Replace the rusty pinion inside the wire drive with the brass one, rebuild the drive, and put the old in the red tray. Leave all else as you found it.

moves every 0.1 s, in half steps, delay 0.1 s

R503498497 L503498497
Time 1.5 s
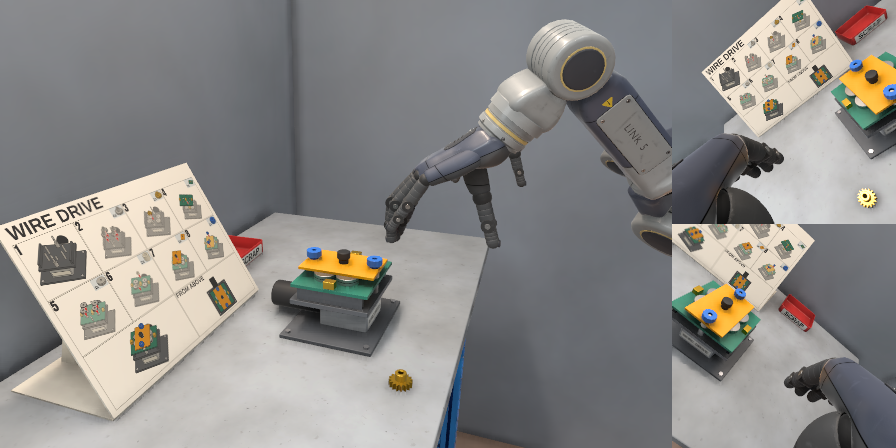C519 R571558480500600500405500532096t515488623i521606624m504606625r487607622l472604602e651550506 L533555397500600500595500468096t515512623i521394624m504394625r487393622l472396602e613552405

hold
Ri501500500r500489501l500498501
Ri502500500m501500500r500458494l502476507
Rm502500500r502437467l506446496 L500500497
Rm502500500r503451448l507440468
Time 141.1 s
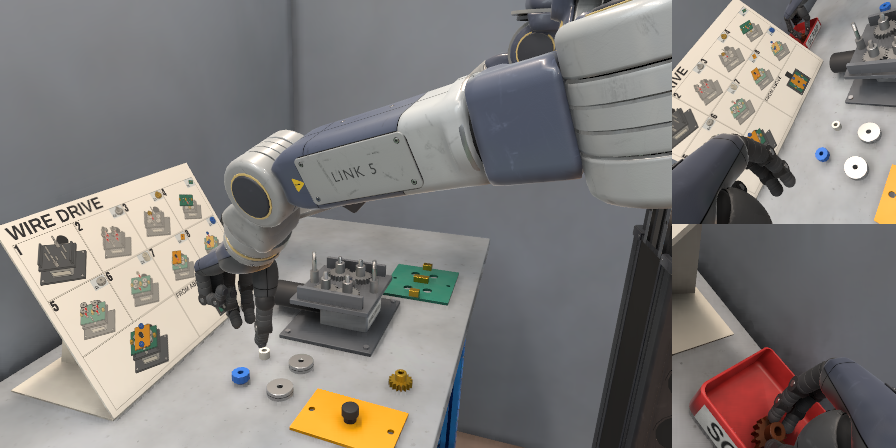C519 R440613531486599500401486498014t515532624i524561625m506561625r490543556l478542551e547543524 L475579383500600500554500416038t515480624i524427626m507427625r490460566l479461560e539504307

R521436496500496500500t500497500i499503500r500497503l500500503e526484541
R539428490500492497500r500498506l500499504
R567440485501484496500m500501500r500499504l501497504
R591456477502478494500r500500503l501498505
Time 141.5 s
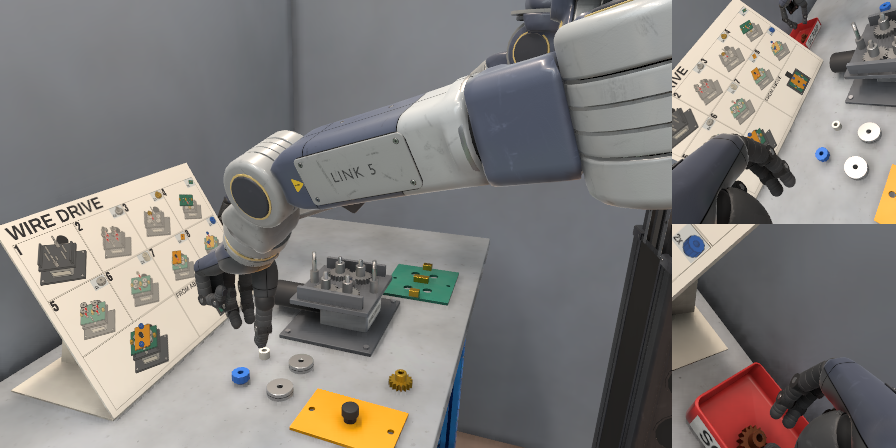C519 R445599530487599500401487494021t515529624i523565625m506565625r490540561l478541555e558541534 L475579383500600500554500416038t515480624i524427626m507427625r490460566l479461560e539504307

R602466473501476493500i500501500r500500502e580508535
R602466473501474493500r500500502e577502529
R602466473501474493500r500500502l500500501e573502524
R601466471501474493500r500500502l500500501e570502518
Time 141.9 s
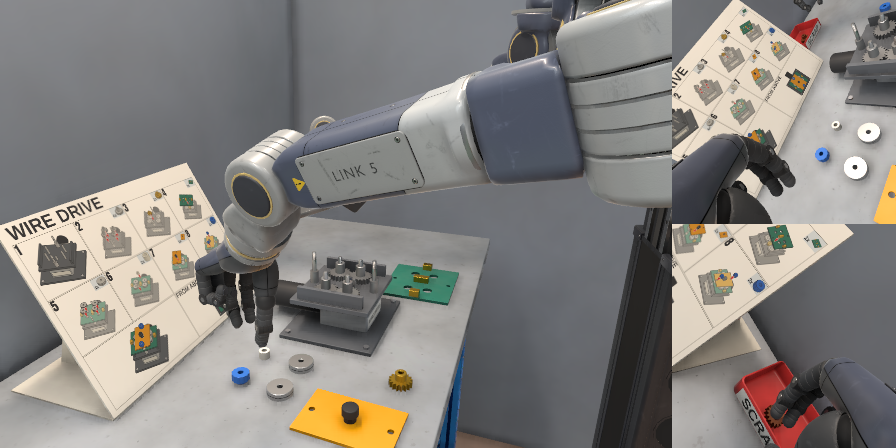C519 R467591524491600500403491476021t515529624i523565625m506565625r490540564l479539559e576543540 L475579383500600500554500416038t515480624i524427626m507427625r490460566l479461560e539504308

R600466473501474493500e567498513
R601466474499474492500r500500501e566494510
R601466474500476490500e563492508
R598468474502476491500e560492505
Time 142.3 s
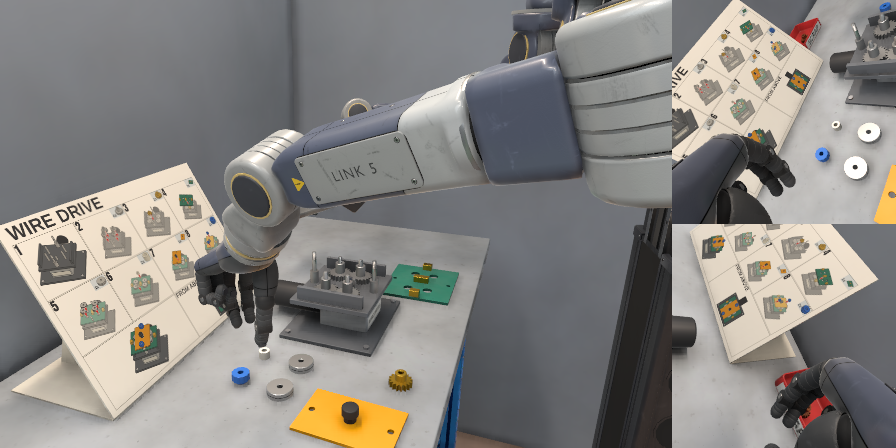C519 R489584518496600499409496458022t515529624i523566625m506565625r490540566l478539559e592543542 L475579383500600500554500416038t515480624i524427626m507427625r490460566l479461560e539504308

R580472478499480494500e549490504
R560480484499484494500
R533490491
hold
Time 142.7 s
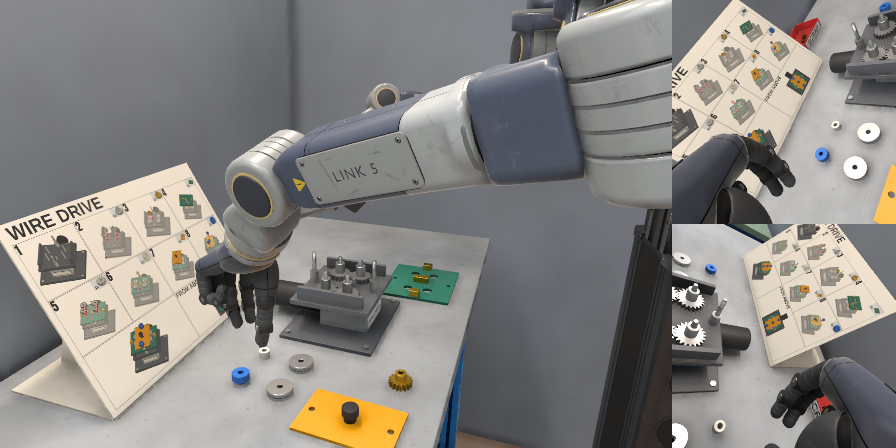C519 R505578514500600500416500446022t515529624i523566625m506565625r490540566l478539559e601541543 L475579383500600500554500416038t515480624i524427626m507427625r490460566l479461560e539504308

hold
hold
hold
hold
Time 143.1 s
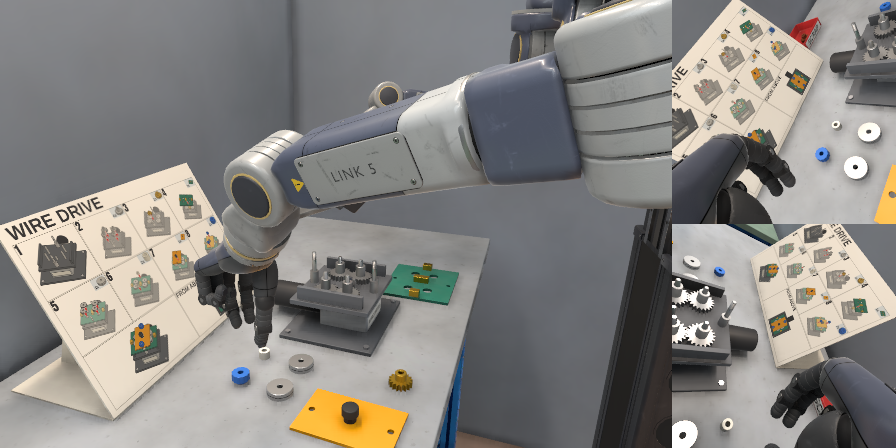C519 R505579514500600500416500446022t515529624i523566625m506565625r490540566l478539559e600541543 L474579383500600500554500416038t515480624i524427626m507427625r490460566l479461560e539504308

B496500495
B484501481
B471503464
B463504455
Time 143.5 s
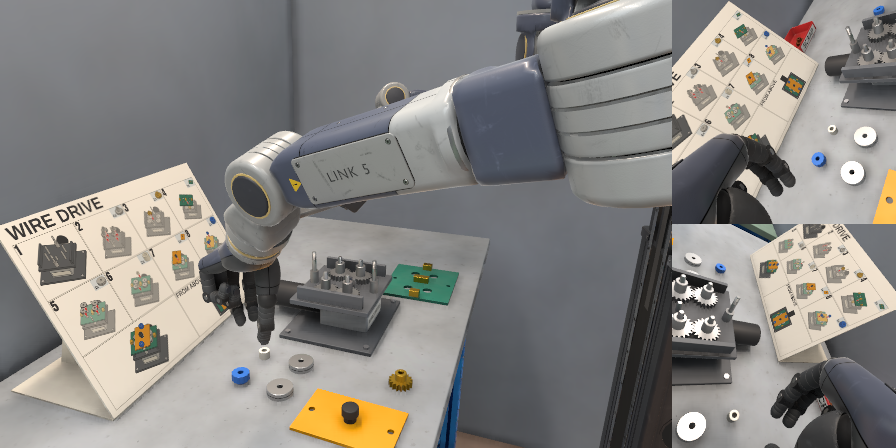C519 R519579518501600500412501453022t515529624i523566625m506565625r490540566l478539559e614541540 L479579390500600500547500412038t515480624i524427626m507427625r490460566l479461560e539504309

B465503458
L504498498 B476501472
hold
hold
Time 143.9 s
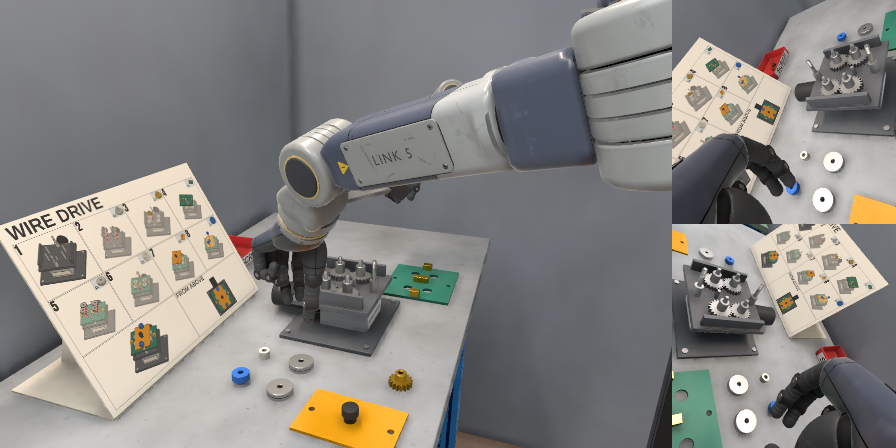C519 R537578520499600500409499459022t515529624i523566625m506565625r490540566l478539559e634541535 L488578395499600500541501409038t515480624i524427626m507427625r490460566l479461560e539504312

hold
hold
hold
hold
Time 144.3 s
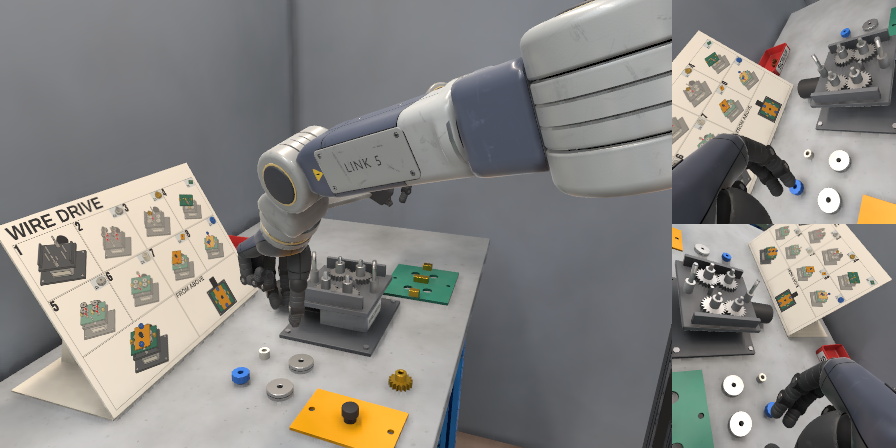C519 R534579521501600500409500459022t515529624i523566625m506565625r490540566l478539559e633541536 L485579396500600500541500409038t515480624i524427626m507427625r490460566l479461560e539504312

hold
hold
hold
hold
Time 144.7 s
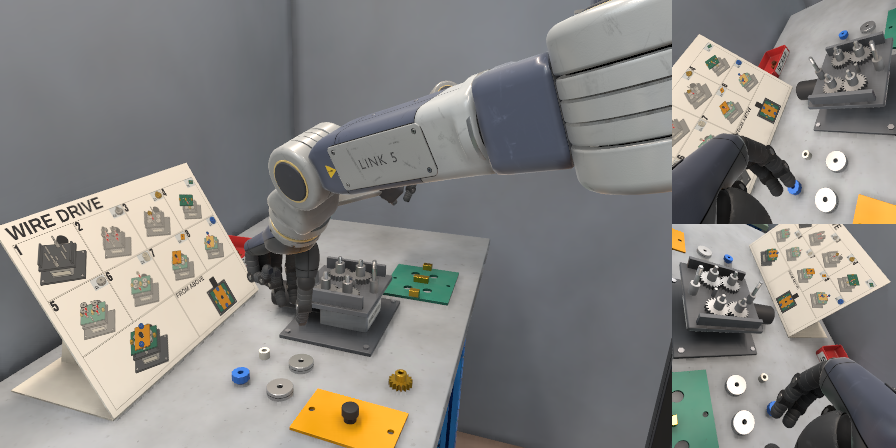C519 R535579521500600500409500459022t515529624i523566625m506565625r490540566l478539559e633541536 L486579396500600500541500409038t515480624i524427626m507427625r490460566l479461560e539504312

R508506491500492500500 L523510506500498500500t500495500i500506500m500505500
R515514481499484502500 L547520515500496500500
R517524475499474502500 L567532526499494502500t500498500i499501500m500501500
R518532471499468502500 L580544532500494500500t500493499i499504499m500504499r500500499l500500499
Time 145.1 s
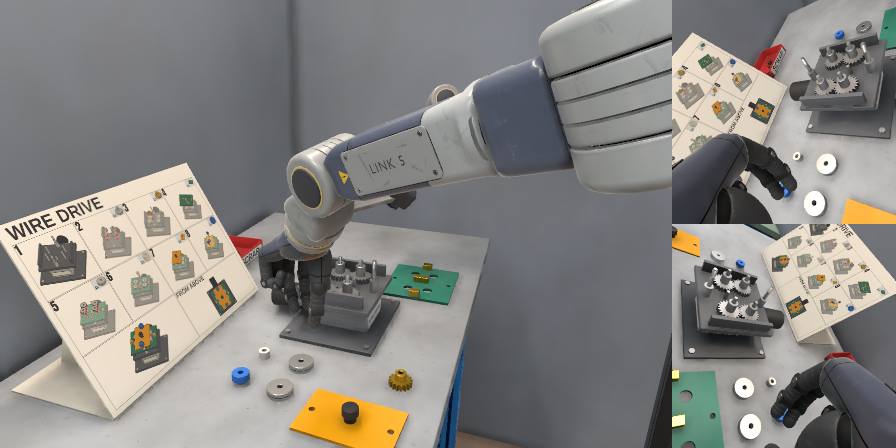C519 R537583517500600499416499446022t515529624i523566625m506565625r490540566l478539559e634543534 L497585400500600500544500410030t515476624i524431626m507430625r490460566l479461559e539503312

R519534467499464502500 L587548535500494500500t500499500i500501500m500501500r500500501l500501500
R519534467499464502500 L589548536500492500500t501493499i500505499m500504499r500500499l500500499
R521534465499464502500 L587546535500492500500t500502500i500499500m500499500r500500501l500500501
R521534465499464502500e490504500 L583544534500492500500m500499500
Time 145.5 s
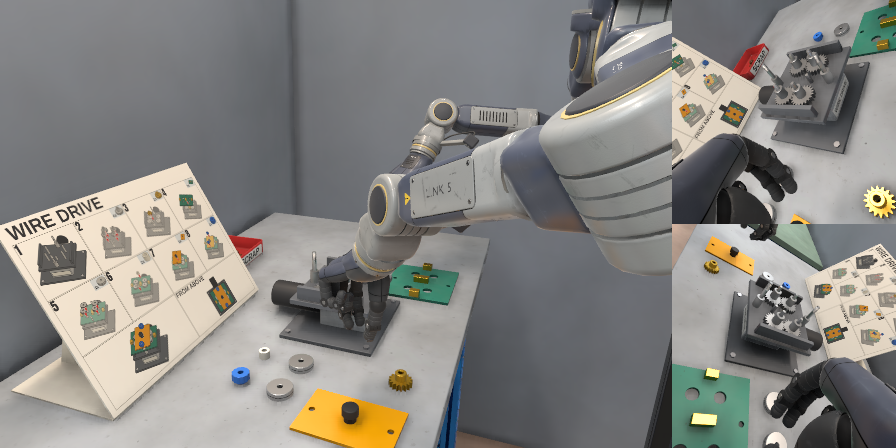C519 R540590510499600499432498427022t515529624i523566625m506565625r490540566l478539559e633546532 L514594407501600500549500413022t515471624i523434625m507433625r490460566l479461559e544520311

R521536465499464502500 L567536529500494500500
R519536467499464502500 L549526522499496502500
R519538467499464502500 L527514512
R520542470500468500500 L509504502500500500500
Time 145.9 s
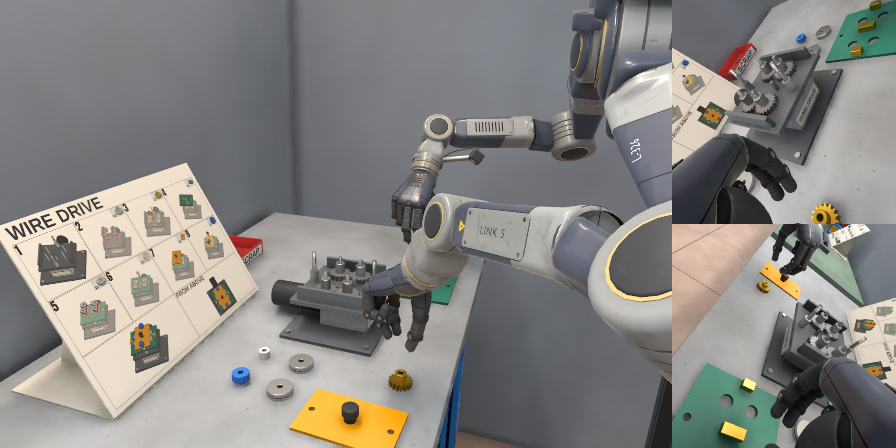C519 R545598503498600497455497411022t515529624i523566625m506565625r490540566l478539559e630547532 L525600412500600500552500414027t515474624i523432625m507432625r490460567l478461560e553535314

R512546479500478500500
R506546489500490500500
R504530495
R504510498500500500500
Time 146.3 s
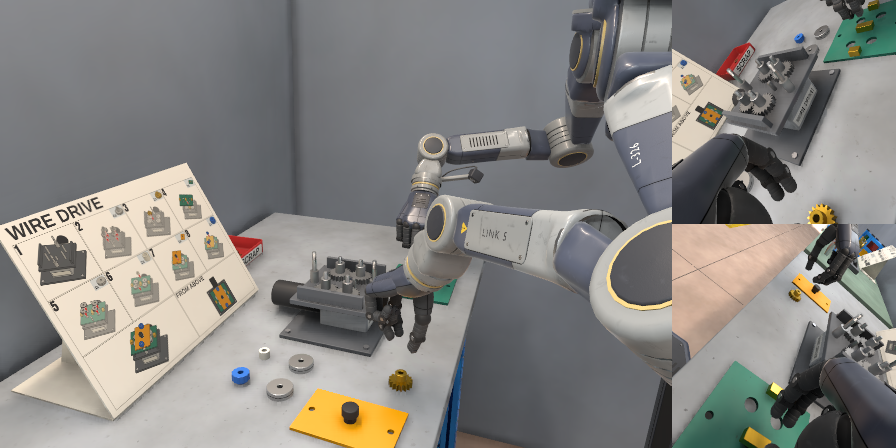C519 R546607500499600497464497407022t515529624i523566625m506565625r490540566l478539559e629550530 L525600412500600500552500414027t515474624i523432625m507432625r490460567l478461560e553535314

hold
hold
R500498500
hold
hold
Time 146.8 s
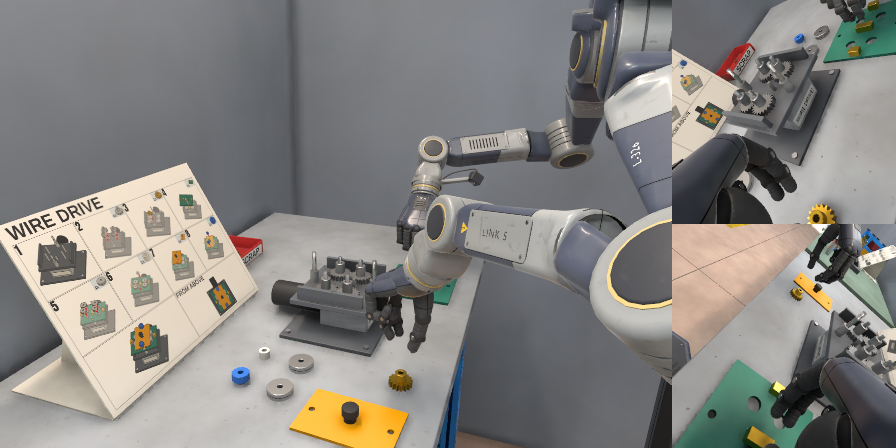C519 R546607500499600497464497407022t515529624i523566625m506565625r490540566l478539559e629550530 L525600412500600500552500414027t515474624i523432625m507432625r490460567l478461560e553535314

L501500498
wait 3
R501518498 L501518498500506500500
R501538498e494508495 L500538500502510501500
R501540498 L500550500
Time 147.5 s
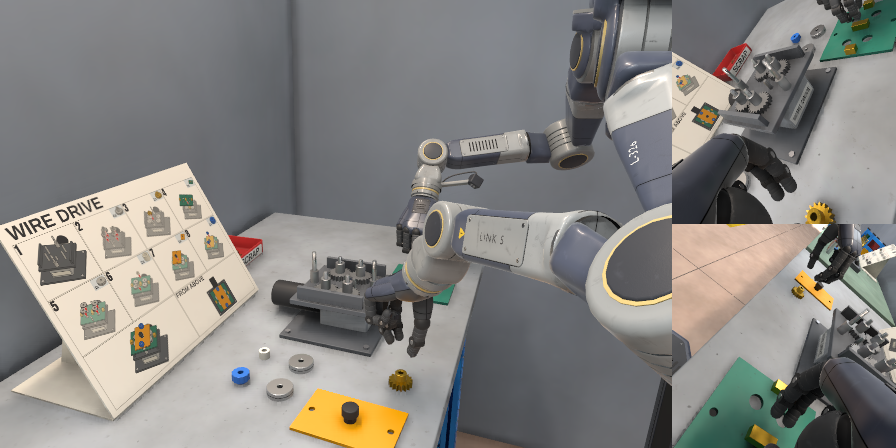C519 R546612500499600497464497407022t515529624i523566625m506565625r490540566l478539559e628551529 L524605412500600500548500412027t515474624i523432625m507432625r490460567l478461560e552535314

R503530500 L503554500500502500500
R503516500 L503546500
L503532500
L503516500
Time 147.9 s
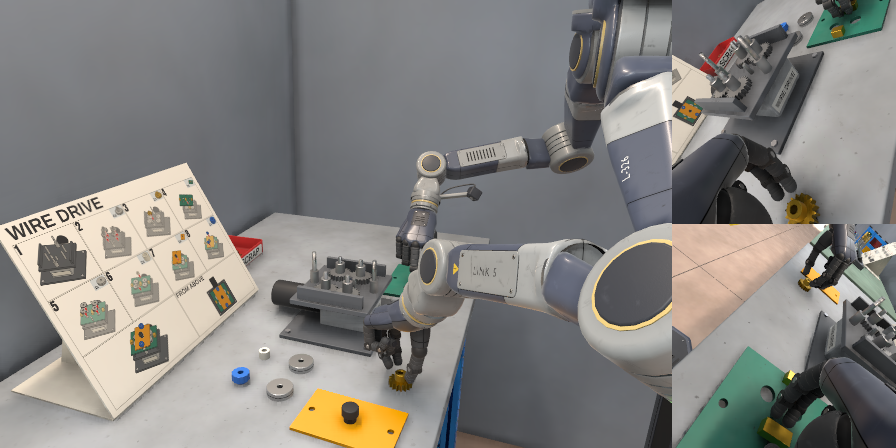C519 R546616500499600497464497407022t515529624i523566625m506565625r490540566l478539559e628553528 L525615412500600500547500412027t515474624i523432625m507432625r490460567l478461560e553539316

L501504498
hold
hold
Lt500497500i500503500m500504500
L503498500500502500500t500492500i500508500m500508500
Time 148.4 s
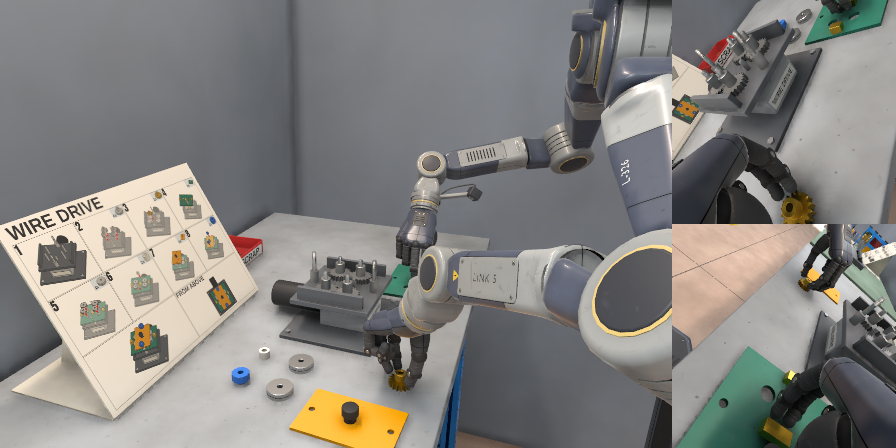C519 R546616500499600497464497407022t515529624i523566625m506565625r490540566l478539559e628553528 L525615412500600500547500412023t515473624i523434625m507434625r490460567l478461560e553540316

Lt500494499i500502499m500502499r500500499l500500499
L500498500t500499500i500502500m500502500
Lt500498500i500503500m500504500
Li500503501m500504501l501500500
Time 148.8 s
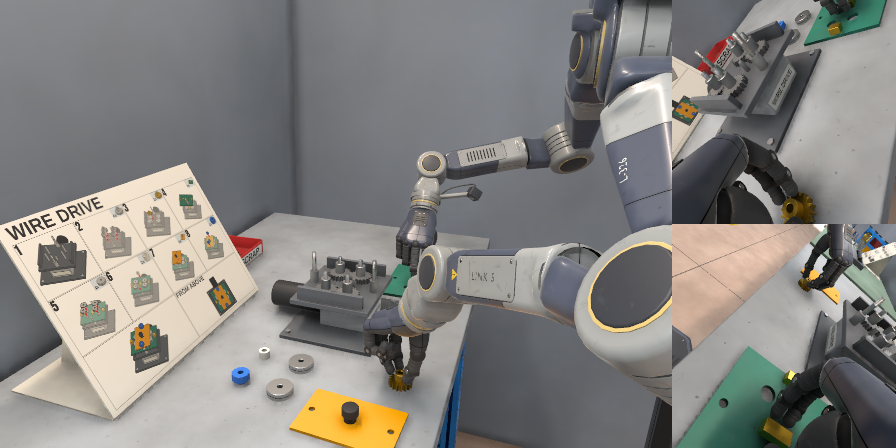C519 R546616500499600497464497407022t515529624i523566625m506565625r490540566l478539559e628553528 L524615412500600500547500412014t515468624i524439625m507439625r490460566l478461559e552539316

Li500504500m500504500
Lt500497499i500501499m500502499
Lt501488496i499505498m499505497r500500498l500500498
Lt502480493i498508497m499509496r500500497
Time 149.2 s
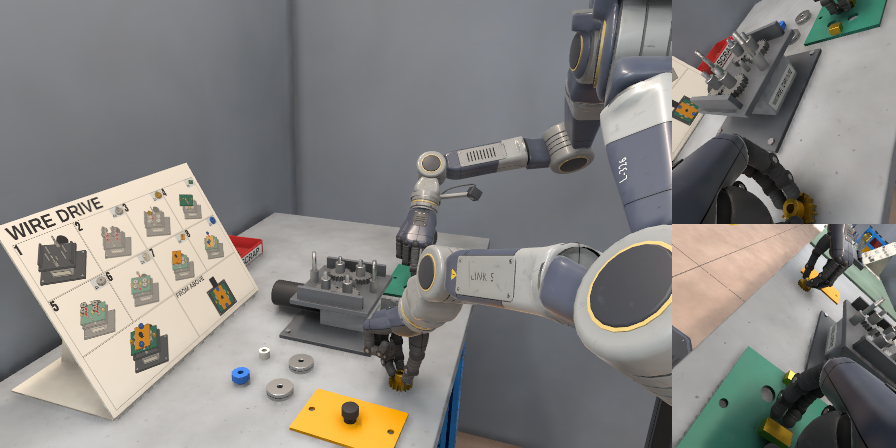C519 R546616500499600497464497407022t515529624i523566625m506565625r490540566l478539559e628553528 L524615412500600500547500412011t515467624i524440625m506441625r490460565l479461559e552539316

Lt502480493i498509497m499509496r500500497l501500497
Lt502485495m500507497r500500497
L503498500t501489497i499508498m500506498r500500497l501499498
L503494500r500500497l500500498
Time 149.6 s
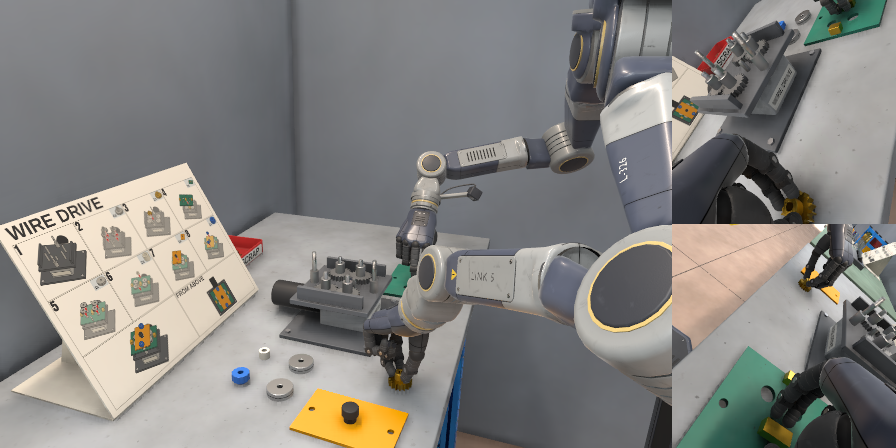C519 R546616500499600497464497407022t515529624i523566625m506565625r490540566l478539559e628553528 L524615412500600500547500412009t515465623i523440625m506442624r490460561l479461556e552539316

L503486500r500500497l500500498
L501472498t501488496l500500498
L501444498i499507497m500505497r500499498l500499498
L502416501t501486495r500499498l500499498
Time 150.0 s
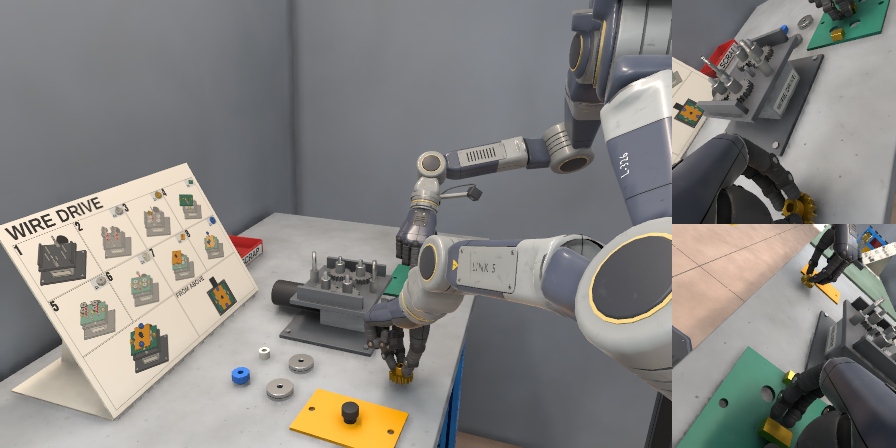C519 R546616500499600497464497407022t515529624i523566625m506565625r490540566l478539559e628553528 L524608412500600500547500412009t515465624i524441625m506442625r490460558l479460553e551536315

L499400507500498500500t502484494i498508497m500506497
L496396515t502482493i498509496m500508496r500499499l500499499
L489404535i498510496
L482418557r499499499l500499499
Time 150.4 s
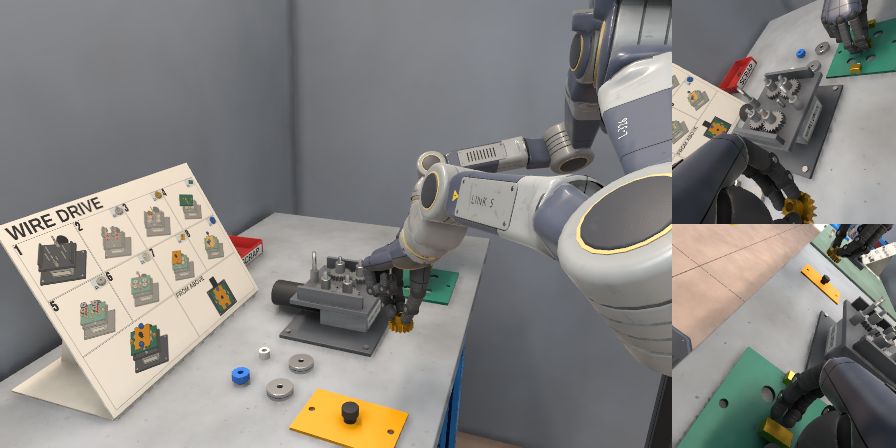C519 R546616500499600497464497407022t515529624i523566625m506565625r490540566l478539559e628553528 L523586416500600500548500412008t515464623i524441625m506442624r490459557l478459551e543528315

L474440577500498500500m499509496r499499499
L469460588500496500500
L469480598500496500500
L467492600500496503500
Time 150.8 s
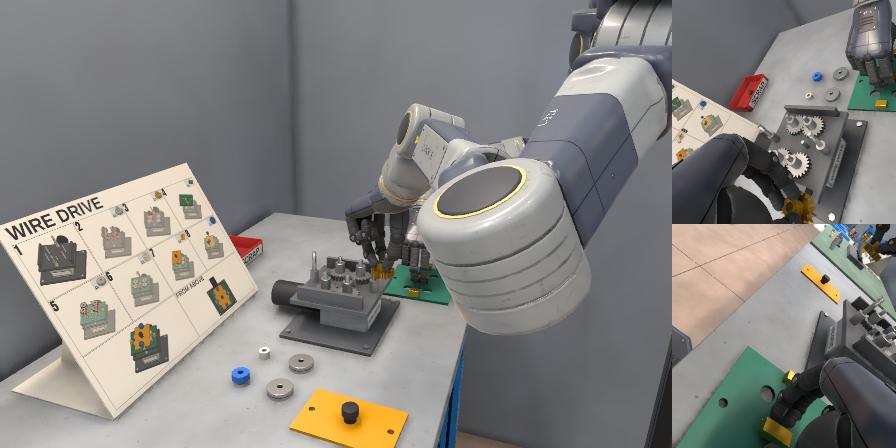C519 R546616500499600497464497407022t515529624i523566625m506565625r490540566l478539559e628553528 L516577435501600500549499413007t514464623i524441625m506442624r490458556l478458551e524532334

L467496600500496503500
L468502596e452502597
L474530577502498501500e473508574
L482558550e496524546
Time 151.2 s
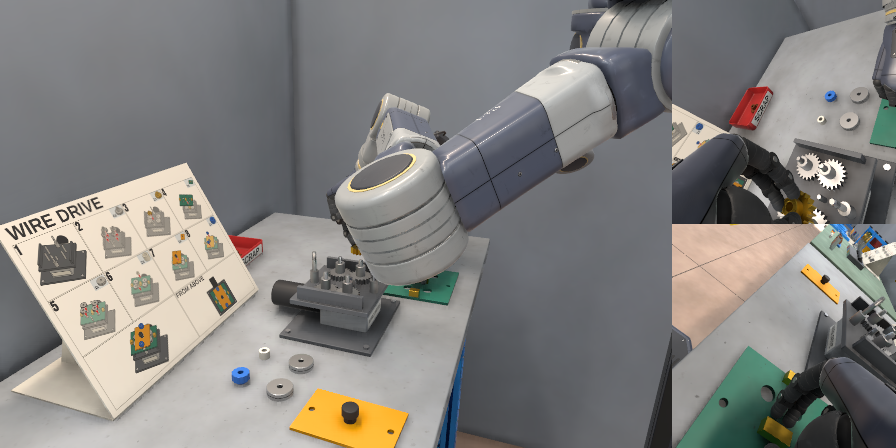C519 R546616500499600497464497407022t515529624i523566625m506565625r490540566l478539559e628552528 L509579456500600499551499414007t514464623i524441625m506442624r490458556l478458551e513534355

L492564522e510530519
L497556503e514526501
L501534496
hold
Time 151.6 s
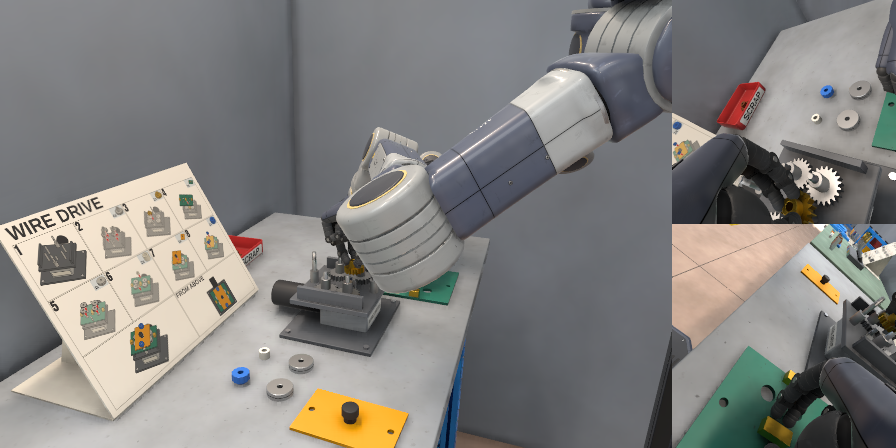C519 R546616500499600497464497407022t515529624i523566625m506565625r490540566l478539559e628553528 L508591459500600500551500414007t514464623i524441625m506442624r490458556l478458551e516540358

hold
hold
L500500497502508501500
L501500496503518503500
L502502494503522505500
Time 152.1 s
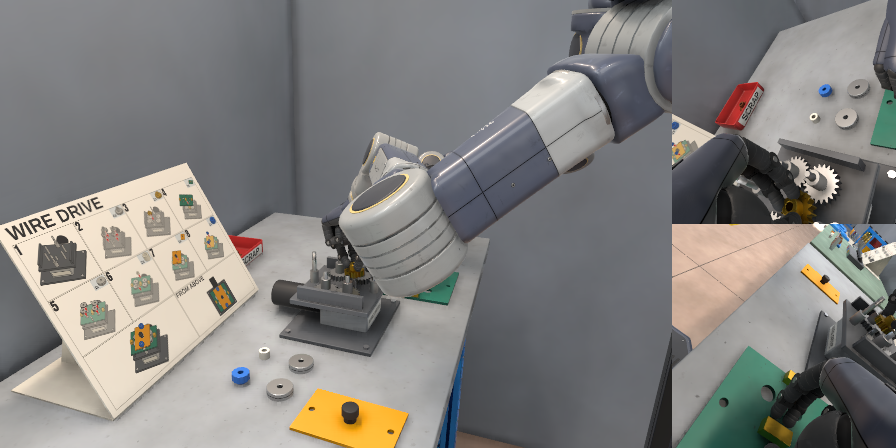C519 R546616500499600497464497407022t515529624i523566625m506565625r490540566l478539559e628553528 L508591459499600500548501412007t514464623i524441625m506442624r490458556l478458551e516539356

L504502495502522504500
L503504497502514501500
L500508497
L501510498
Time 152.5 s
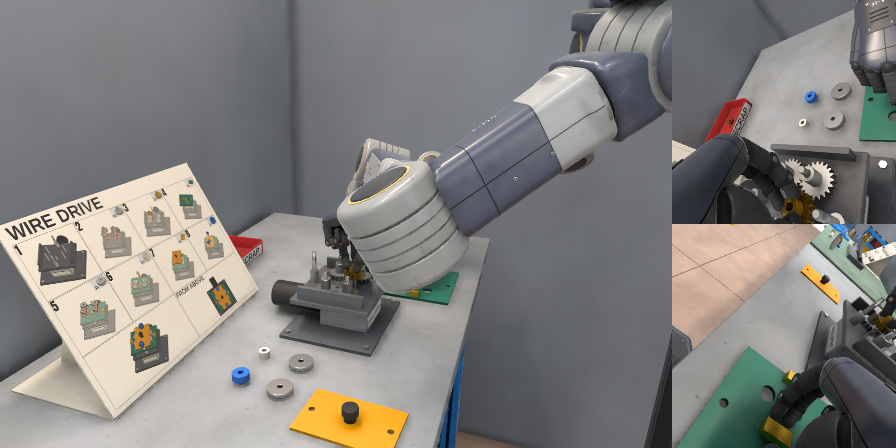C519 R546616500499600497464497407022t515529624i523566625m506565625r490540566l478539559e628553528 L508592459497600502536503407007t514464623i524441625m506442624r490458556l478458551e515538354

L501508498
L501504498
hold
hold
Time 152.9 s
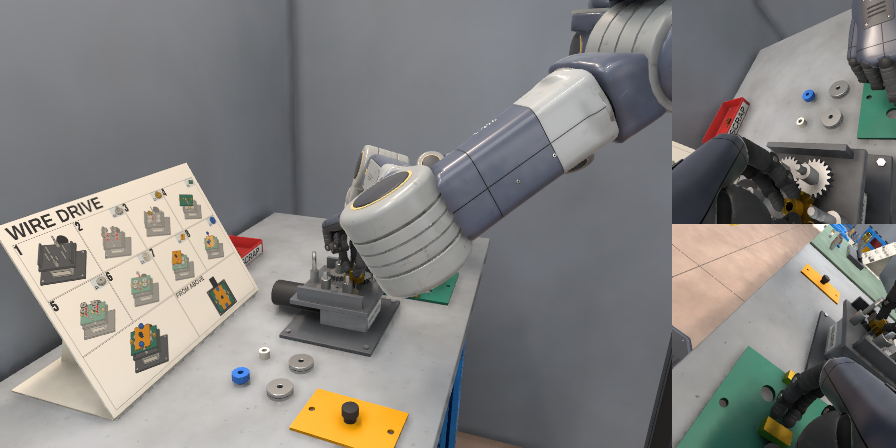C519 R546616500499600497464497407022t515529624i523566625m506565625r490540566l478539559e628553528 L508594459497600502536503407007t514464623i524441625m506442624r490458556l478458551e516538354

L501508498
L501516498
Lt503483493i498511496r500499500
L501502498
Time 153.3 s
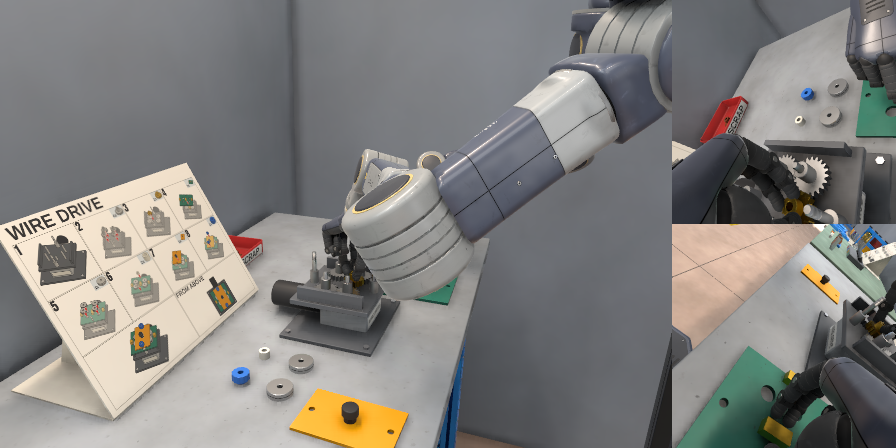C519 R546616500499600497464497407022t515529624i523566625m506565625r490540566l478539559e628553528 L508596459497600502536503407007t515464623i524441625m506443624r490458556l478458551e517539354

hold
hold
L501504498e496496502
L501512498
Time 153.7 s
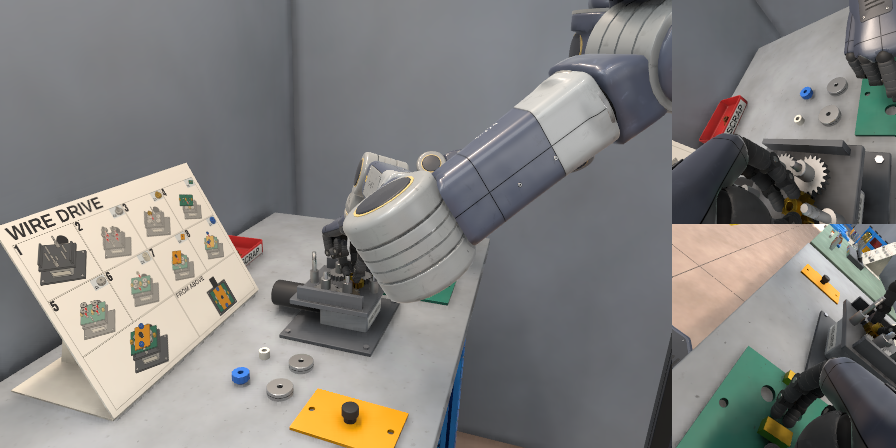C519 R546616500499600497464497407022t515529624i523566625m506565625r490540566l478539559e628553528 L508596459497600502536503407007t515464623i524441625m506443624r490457556l478458551e516539354

hold
hold
hold
Rt500503500i500496500m500495500 Lt502486495i498508497m500506497
R503500497t500504500 Lt501495499i499503499m500502499
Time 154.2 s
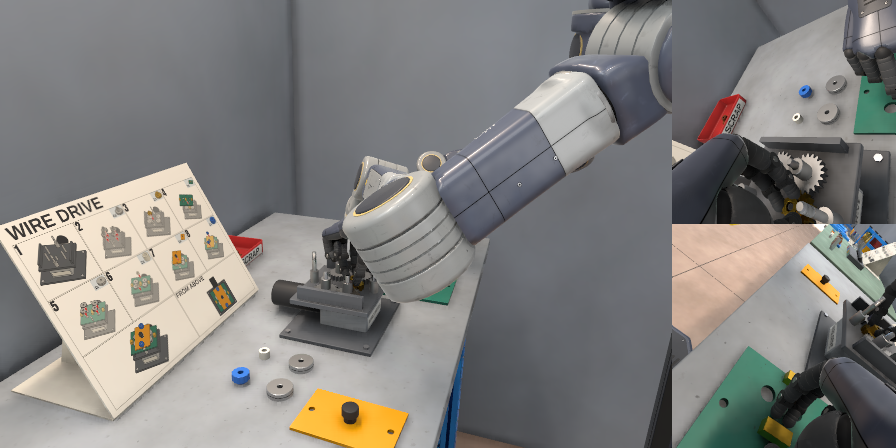C519 R546616500499600497464497407020t515529624i523565625m506564626r490540566l478539559e628553528 L508598459497600502536503407007t515465623i524441625m506443624r490457556l478458551e516540354

Ri500495500m500494500 Lt500501500i500499500m500499500
Rt500503500i500495500m500499499 L501498498t500502500i500498500m500498500
Rt500503500i500495500m500500499 L501478498t500503500i500497500m500497500
Rt500504501i500499500 L501450498m500497500
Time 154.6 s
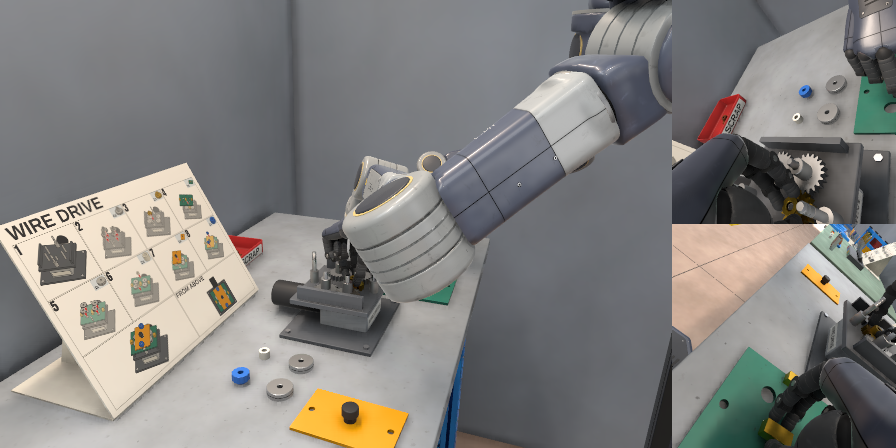C519 R546616499499600497464497407012t515533624i524560626m506561625r490540566l478539559e628553528 L508597459497600502536503407012t515467623i524438625m506441624r490457556l478458551e516539354

Rt500503499i500497499m500497499 L503428500t500502500m500496500r500501501l500501501
Rt501512496i499493498m499493498r500501498l501500498 L501418496t500502500i500498500m500496500r500503503e478456498
R501498498t502519492i498489496m499489496r500500497 L489432476500498500500t500503501m501497501r500502506l501502505e488458480
R501494498t502521491i498488495r500500497l501500497 L475456451500494500500l501501504e504470457
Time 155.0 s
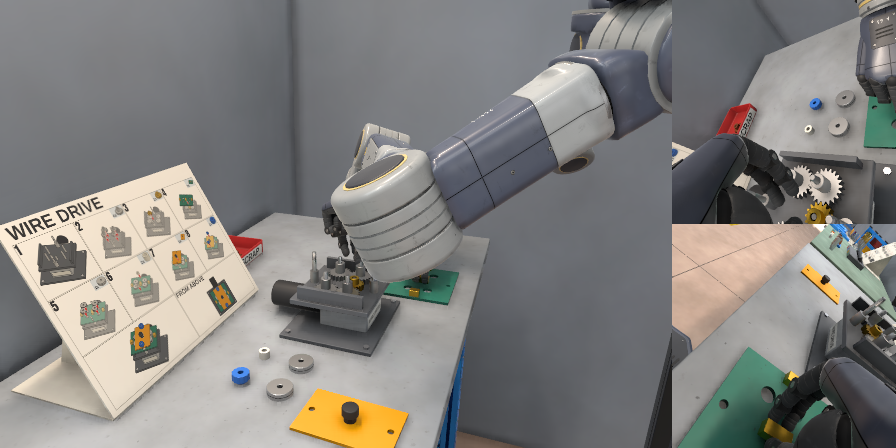C519 R546616500499600497464497407010t515535624i524559626m506559625r490540564l479539558e628553528 L508582458497600503536503407018t515469623i524436625m506436624r490460558l478459552e513531352

R501484498t502521491i498487495m500489495r500500497 L464478430498492499500r500500503l501502504e518480440
R503470497r500500497l501500498 L456492415498490499500m500499500r500500502l500501504e530484429
R501442496r500500497l500500498 L452500410500488497500r500500502l500500504e537484427
R500412497i497489496r500500497l500500498 L452500410500488497500i499499501r500500502
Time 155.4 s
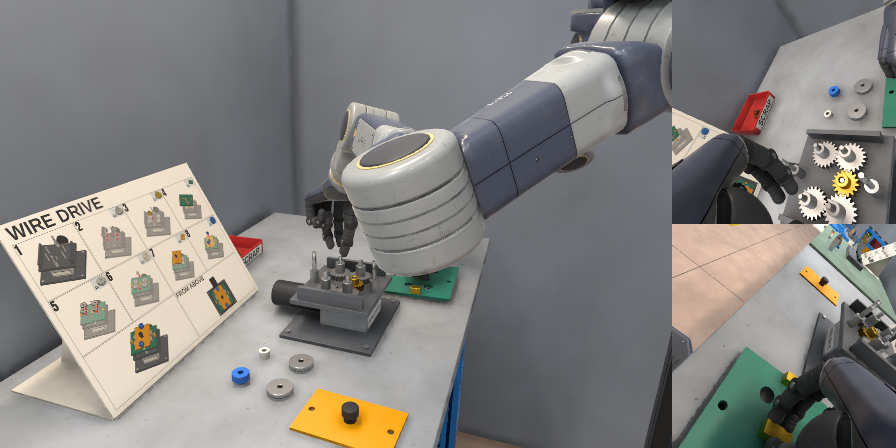C519 R546612499499600497464497407009t515535624i524558625m507559625r490540561l479539556e629551530 L499578442498600502543502410021t515472624i524435625m506435625r490460563l478461558e519527337

R497398495 L452504410498490499500r500500502
R489396488r500501498l500501498e482464532 L453512412498490499500r500500502
R475402474e459464534 L455524416498490499500
R459414461e440470529 L458540422498490499500
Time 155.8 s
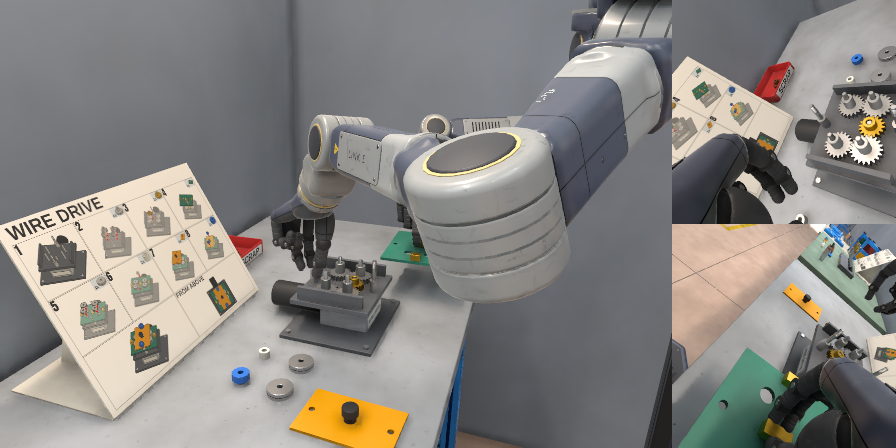C519 R544590498498600497464497407009t515535624i523558625m507559625r491540558l479540553e625543536 L488580423499600501550501413022t515472624i523434626m506434625r490460566l478461560e529526325

R445436447r499501499l500501499e421478521 L465560433498490499500
R433456437e407482512 L470574445
R426476432e401488502 L479584462500496500500
R425490431r500501499l500501499e400490490 L491588477500496500500
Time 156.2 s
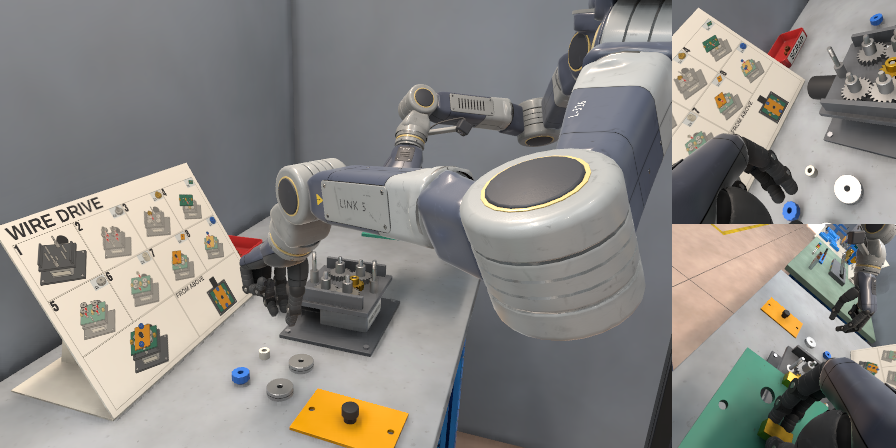C519 R531578486499600497464497407009t515535624i523558625m507559625r490541557l478541552e606539539 L480594409500600500555500416022t515472624i523434626m506434625r490460566l478461560e535531322

R424496428e401490482 L499574489
R424498428e403490473 L501552496
R425498431e407488465 L501528498
R431500436e415488462 L503508500
